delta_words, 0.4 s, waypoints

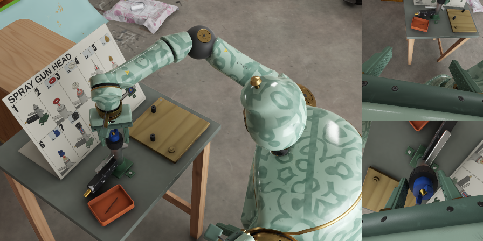R -185 991 794, 0 100 0, -98 0 -17, 57. L 40 809 382, -47 65 60, 79 1 62, 110. Base. Camera 1125, 0 75 66, 100 -1 0

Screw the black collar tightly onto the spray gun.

R left 1 down 1 close 22 L right 0 B500500500
